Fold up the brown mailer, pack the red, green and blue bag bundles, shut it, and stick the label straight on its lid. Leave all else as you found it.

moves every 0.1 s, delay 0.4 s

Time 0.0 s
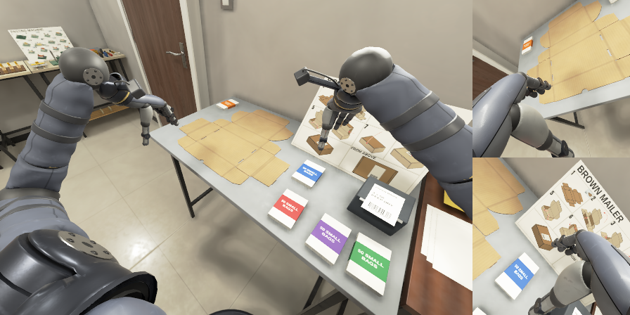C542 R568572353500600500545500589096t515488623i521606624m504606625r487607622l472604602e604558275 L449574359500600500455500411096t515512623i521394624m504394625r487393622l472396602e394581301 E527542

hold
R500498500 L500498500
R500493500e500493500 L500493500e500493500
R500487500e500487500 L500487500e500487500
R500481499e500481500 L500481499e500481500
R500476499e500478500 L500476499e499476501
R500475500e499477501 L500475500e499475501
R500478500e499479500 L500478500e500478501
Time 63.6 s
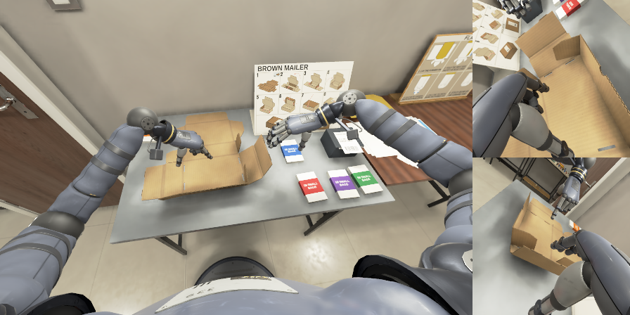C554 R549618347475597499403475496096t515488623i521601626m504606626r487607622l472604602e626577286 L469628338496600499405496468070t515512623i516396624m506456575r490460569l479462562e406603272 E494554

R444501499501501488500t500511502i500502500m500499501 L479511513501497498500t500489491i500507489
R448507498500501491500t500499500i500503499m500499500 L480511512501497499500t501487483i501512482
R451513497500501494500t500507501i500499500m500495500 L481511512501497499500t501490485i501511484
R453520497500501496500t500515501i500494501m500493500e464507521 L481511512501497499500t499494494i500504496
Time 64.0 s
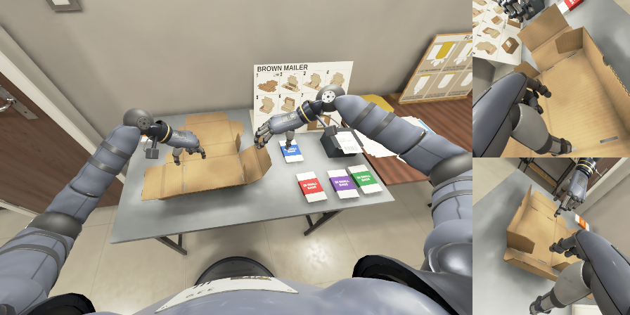C554 R535618348489599500401489497090t515494625i521596627m504601625r487602622l472602604e620576293 L464631342497600499406497466052t515500624i515410626m506456574r490459566l479461559e404603271 E494554

R454526498501500497500t501523501i500490502m500493500 L480511512501498498500t499491497i500507499m500500498r500500499l500500499
R457530499501500498500t500492499i500502500m500501500 L480511513501498498500t500497498i500502498m500501500r500501500l501500500
R462533499t500483497i500506498 L480511513501497499500t500494498i501506496m500500499r500500499l500500499
R469535500i500506498 L481510512501497499500t501502499i500498499m500500501r500500501l500500501
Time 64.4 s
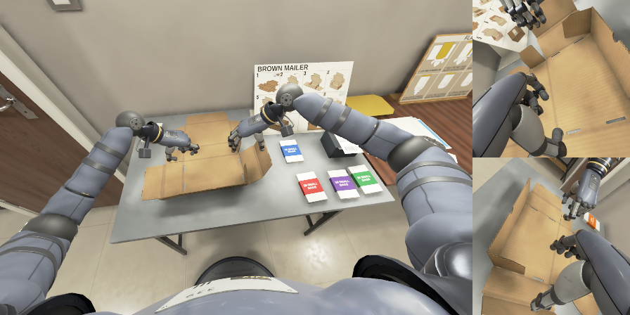C554 R513622347502600499400502499084t515500626i521599626m504599625r487600621l472599605e604578306 L455636347500600500408500462030t517485609i516423609m506456574r490459566l479461559e403603270 E494554

R478534500i500502499 L481510512501497499500i500498500
R489531500i500505498 L480510512501497498500
R497527500 L480510513
R501523499t500499500 L481510513501498499500
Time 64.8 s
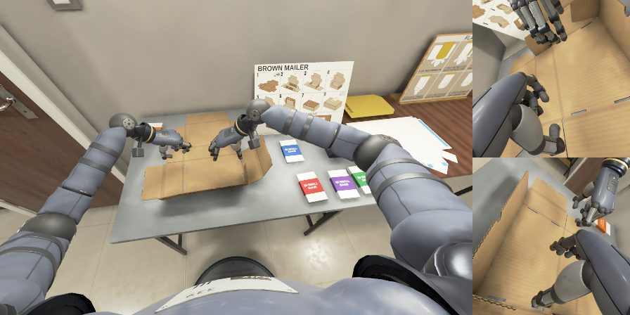C554 R496635346505600500400505499084t515499626i521598627m504598626r487600621l472599605e589583311 L447640352502600501409502458022t516479607i517427607m506457573r490460565l479461559e403603270 E494554

R501518499 L483511511501497499500
R501513500 L486512508
R500508500 L489513506500499499500
R501511500i501505498m499502500 L490513507500499499500
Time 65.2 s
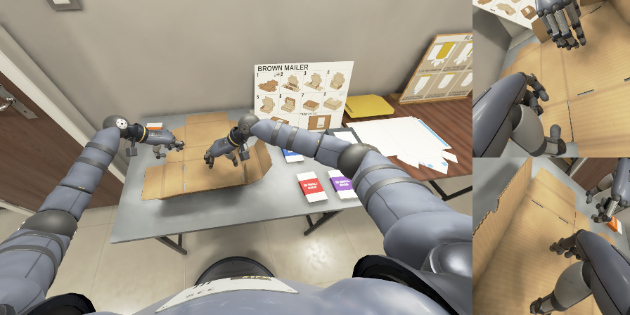C554 R492648346504600500400504499088t515495624i520597627m504599626r487600621l472599605e582589310 L438645358504600502411505455026t517482607i516425608m506456574r490460566l478461560e403602271 E494554

R501514500i501506497 L493514506
R502516500i501507496m499504501 L497513504
R502517500i501508496 L499513502
Ri501507495m498505502 L500513502
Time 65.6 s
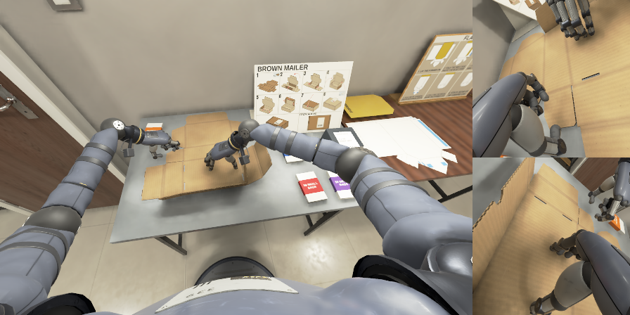C554 R491652347503600501400503499088t515494624i520597627m505597625r487600621l472599605e581592310 L433650361506600503412507453026t517482607i516425608m506456574r490460566l478461560e404602274 E494554

R502516500i500503497m498505503 L502512502500499500500
Ri500497501m498507503 L505507503
Rt500502501i499495503m497508504 L507503504500500500500
Rm497509504 L508502504
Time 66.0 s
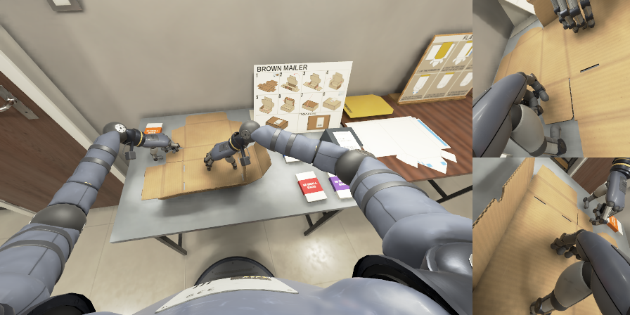C553 R491653347500600501400500499091t515493624i521603624m505596623r487600621l472599605e581593309 L431655363506600503412507453026t517482607i516425608m506456574r490460566l478461560e406602276 E494554

Rm497510504 L505502503
R503517500m497511503 L504502503t500499499
Rm497512502
Rm497513501
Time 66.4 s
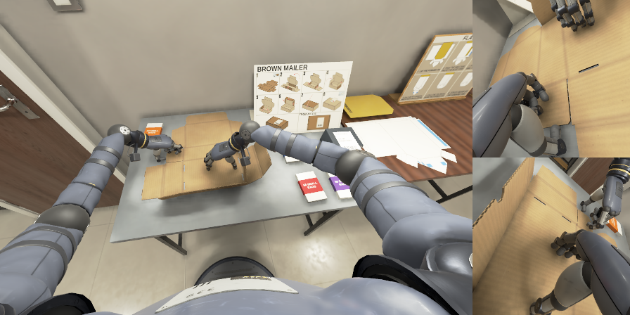C553 R491652347499600502400499498090t515493624i521601624m505596624r487600621l472599605e581593309 L434657363506600504412507452026t517482607i516425608m506456574r490460566l478461560e407603276 E494554

Rt501501500m497514501
Rm497515501 L502500503502500496500t501498499
L501496503505500489500t501497499
Rm496516501 L500493503508500482500
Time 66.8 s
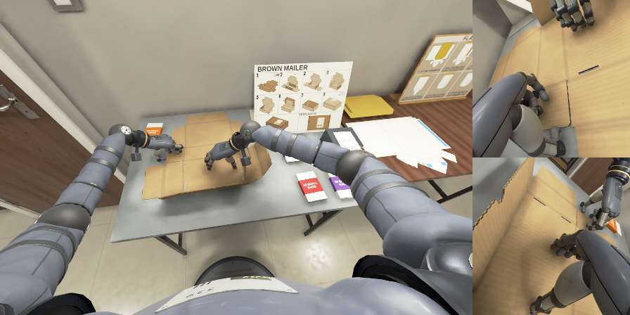C553 R491652347499600502400499498088t515494625i521599625m504595625r487600621l472599605e582593309 L434657364506600504412507452027t515483607i516425608m506456574r490460566l478461560e408603276 E494554

L500491502511500479500
L501490502511500479500t501496498
L501489502510500481500
Rm496517500 L504487503507500485500t502495497
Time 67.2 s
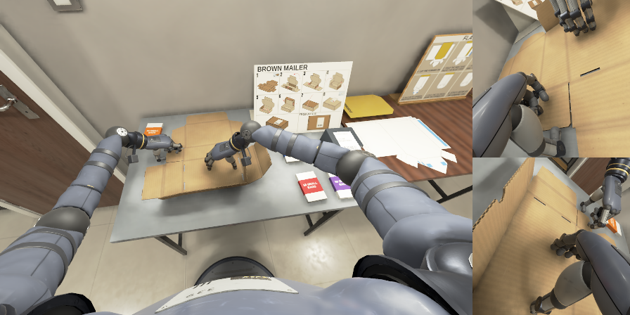C553 R491652347499600502400499498088t515495625i521599625m504596625r487600621l472599605e582593309 L434655364515598509413517453028t516484607i516425608m506456574r490460566l478461560e407604275 E494554

Rt501500500 L509484504504500491500
Rt501499500 L515481506500500498500
Rm496518500 L519483507498500502500
L521486507496500506500t501501500
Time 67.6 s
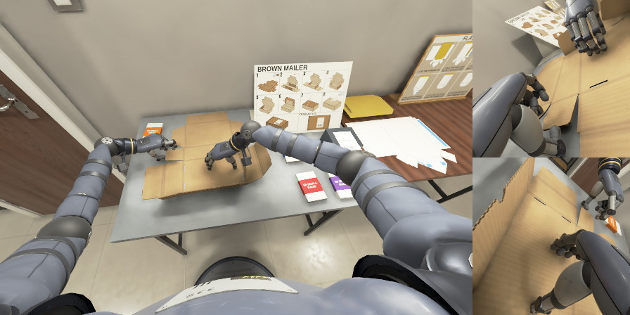C553 R491652347499600502400499498088t515495625i521599625m504596625r487600621l472599605e582593309 L434649364541588523422547458026t516482606i516425608m506456574r490460566l478461560e408608271 E494554

L523489508495500509500t501502501
Rm496518499 L524492508494500511500t501503501
Rt500499499 L525496508493500511500t501503502
R500517501 L524500508493500511500t500503501
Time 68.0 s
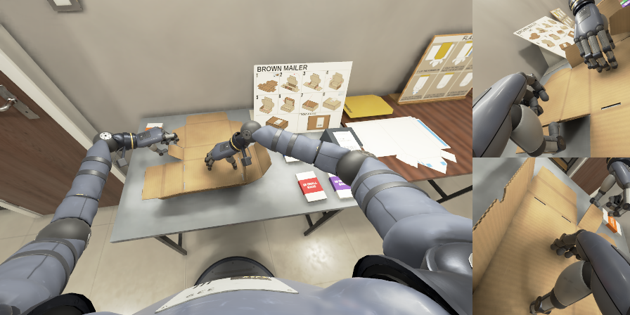C553 R491652347499600502400499498089t515495625i521599625m504597625r487600621l472599605e582593309 L440641365542588523423548458022t517478604i516425608m506456574r490460566l478461560e408609270 E494554

L524504508494500511500t500503501
L524508508494499511500t499502501
L523512508494499511500
Rt499499500 L521514508494500509500e513493516
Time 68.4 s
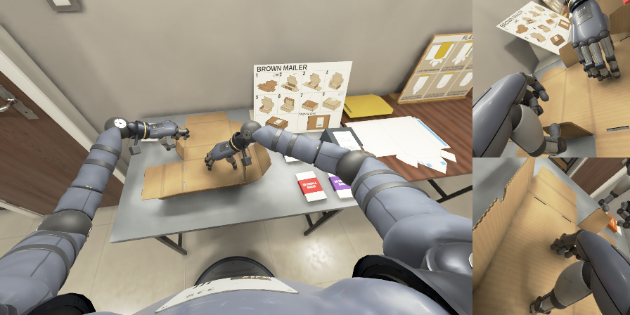C553 R491652347499600502400499498089t515495624i521599625m504598625r487600621l472599605e582593309 L449637367527595515416531455025t517480606i516425608m506456574r490460566l478461560e408606273 E494554

L519517507496500506500e513495513
Rt499500501 L518519507498500504500
Rm497511500 L515521505
Rt499502501m498508501 L510523504
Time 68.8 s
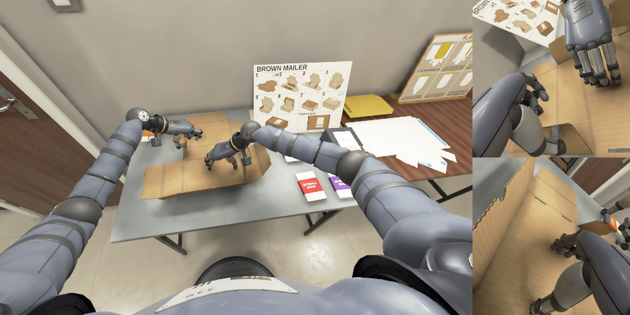C553 R491652347499600502400499498092t516494624i521599625m504601624r487600621l472599605e581593309 L459640368511599507413513452027t516482607i516425608m506456574r490460566l478461560e413603280 E494554

Rt499505501i500498501m501500502 L506526503
Rt500513502i500494502m502492502 L501516503
Rt500522502i500489502m503487502 L494492502
R502516499t500529502i499486502m502485502 L486473500t500499500
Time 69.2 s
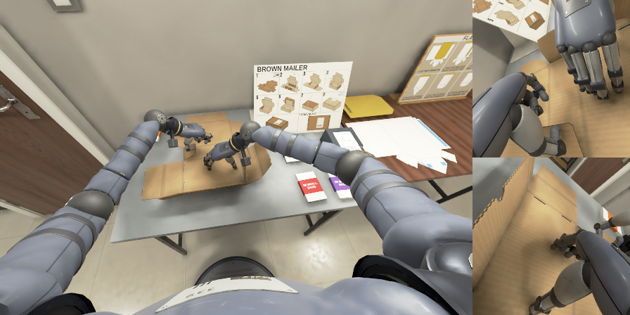C553 R491653347499600502400499499096t515493625i521599625m502609624r487600621l472599605e581594309 L467647370506600504412507452027t516483607i516425608m506456574r490460566l478461560e419603284 E494554

L480466499
Rt501523501m501489501 L474470497
Rt501517500i500490501m501491501 L466478494499501500500
Rt501512500i500492501m501493501 L460486490499502500500
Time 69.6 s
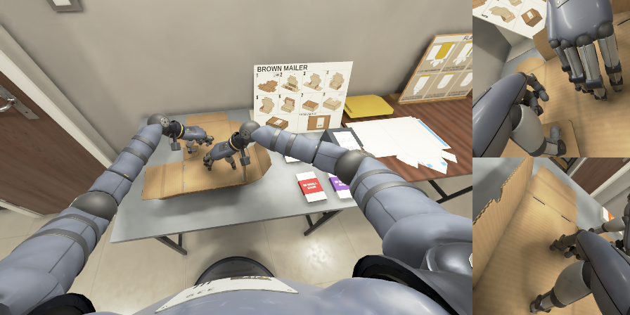C553 R490652347500600501400500499091t515497625i521597626m503608625r487600621l472599605e581593309 L467648369506600504412507452027t516483607i516425608m506456574r490460566l478461560e420604284 E494554

Rt501508500i500494501 L455492488499503500500
Rt500502500i500496501m501496501 L454497483499504500500
Rt500498500i500498500 L458501476499504500500
Rt500494500i500499500m500497501 L462504471499505500500
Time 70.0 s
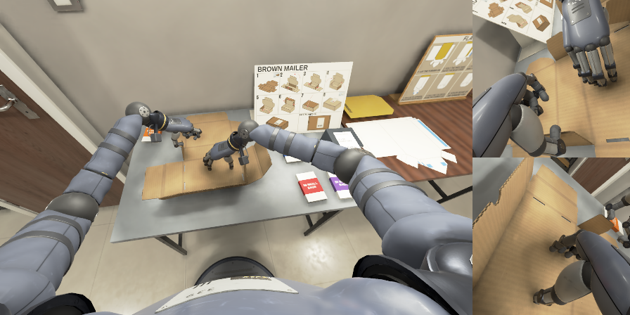C553 R490652347501600501400501499076t515508627i521595626m503603625r487600621l472599605e580593310 L455636367506600504412507453026t516482607i516425608m506456574r490460566l478461560e412601282 E494554

Rt500492499i500501499m500498500 L463505468499505500500
Rt500491499i500502500 L465508467499505500500
Rt500490499m500499501 L468513467499505500500
Rt500491499i500503500 L474519469499504500500
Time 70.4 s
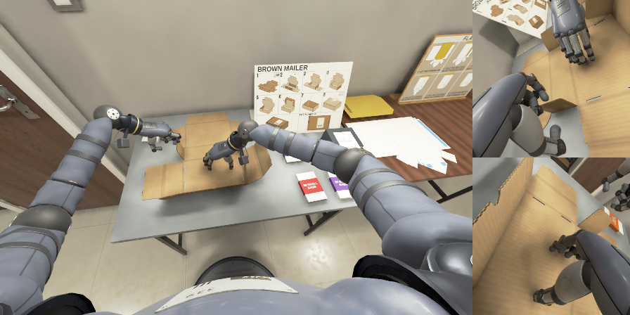C553 R490652347502600501400502499075t515509627i521595626m504603625r487600621l472599605e580593310 L437635357506600504410507458026t516482607i516425608m506456574r490460566l478461560e401599273 E494554

Rt500496499i500501500 L481527473499503500500
Rt500502500i500499500m500496501 L488532477500503500500
Rt500508501i500496501m500494501 L492534480
L495532486499502500500
